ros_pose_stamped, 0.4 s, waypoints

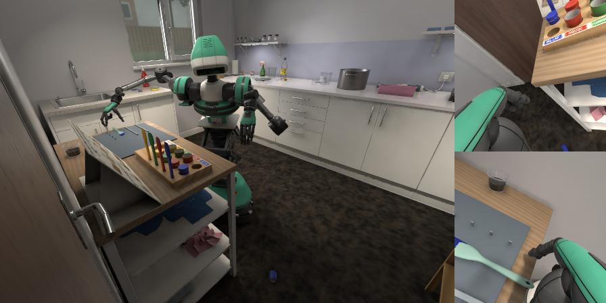R 272 -668 902, 13 21 -97, 86 -52 0, 96, tips 15 -11 123, 23 101 126, 7 105 126, -10 41 66, -22 39 59. L 420 267 921, 0 0 -100, -100 0 0, 96, tips 15 12 123, 21 -106 124, 4 -106 125, -13 -107 122, -28 -104 102. Base. Camera 1386 421 1347, -86 -22 -46, -24 97 -3
right_pose: {position: {x: 0.2725, y: -0.6675, z: 0.9021}, orientation: {x: -0.864, y: -0.487, z: -0.108, w: 0.059}}
right_gripper: {position: 0.0960}
right_thumb: {thumb_x: 0.0155, thumb_y: -0.0115, thumb_z: 0.1232}
right_index: {index_x: 0.0234, index_y: 0.1006, index_z: 0.1259}
right_middle: {middle_x: 0.0065, middle_y: 0.1055, middle_z: 0.1256}
right_ring: {ring_x: -0.0099, ring_y: 0.0407, ring_z: 0.0661}
right_little: {little_x: -0.0216, little_y: 0.0393, little_z: 0.0594}
left_pose: {position: {x: 0.4201, y: 0.2668, z: 0.9209}, orientation: {x: 0.707, y: -0.707, z: 0.000, w: 0.001}}
left_gripper: {position: 0.0960}
left_thumb: {thumb_x: 0.0150, thumb_y: 0.0120, thumb_z: 0.1231}
left_index: {index_x: 0.0211, index_y: -0.1057, index_z: 0.1242}
left_middle: {middle_x: 0.0040, middle_y: -0.1062, middle_z: 0.1253}
left_ring: {ring_x: -0.0126, ring_y: -0.1069, ring_z: 0.1215}
left_little: {little_x: -0.0282, little_y: -0.1044, little_z: 0.1022}
base: {forward: 0.0000, left: 0.0000, turn_left: 0.000}

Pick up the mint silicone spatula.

right_pose: {position: {x: 0.2744, y: -0.6670, z: 0.9001}, orientation: {x: -0.864, y: -0.487, z: -0.108, w: 0.060}}
right_gripper: {position: 0.0672}
right_thumb: {thumb_x: 0.0146, thumb_y: 0.0088, thumb_z: 0.1249}
right_index: {index_x: 0.0232, index_y: 0.0876, index_z: 0.1255}
right_middle: {middle_x: 0.0065, middle_y: 0.0867, middle_z: 0.1254}
right_ring: {ring_x: -0.0099, ring_y: 0.0407, ring_z: 0.0662}
right_little: {little_x: -0.0214, little_y: 0.0395, little_z: 0.0594}
left_pose: {position: {x: 0.4208, y: 0.2669, z: 0.9209}, orientation: {x: 0.707, y: -0.707, z: 0.000, w: 0.000}}
base: {forward: -0.0002, left: -0.0004, turn_left: 0.000}
